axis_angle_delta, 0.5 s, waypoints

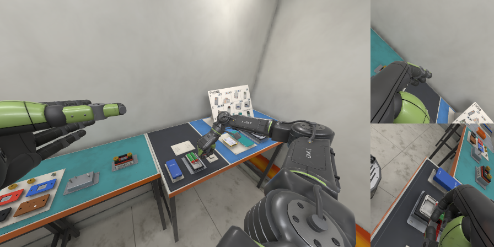R 363 -441 51, 1 3 -100, 25 97 3, 2, tips 18 34 106, 18 58 108, 6 43 68, -10 40 60, -21 40 54. L 306 -75 460, 22 -97 -14, -95 -24 22, 96, tips 15 12 123, 21 -106 124, 4 -106 125, -13 -107 122, -28 -104 102. Camera 88 -62 539, 64 -56 -52, -66 -75 0

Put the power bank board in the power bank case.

right position: 0.4 5.2 -1.0; rotation: 0.13 -0.99 0.03 0.2; gripper: 0.0; thumb: 0.0 0.4 -0.2; index: 0.1 -0.4 -0.2; middle: 0.0 0.1 -0.3; ring: -0.1 0.2 -0.3; little: 0.0 0.1 -0.2
left position: 0.1 0.0 0.0; rotation: -0.27 -0.86 0.44 0.1
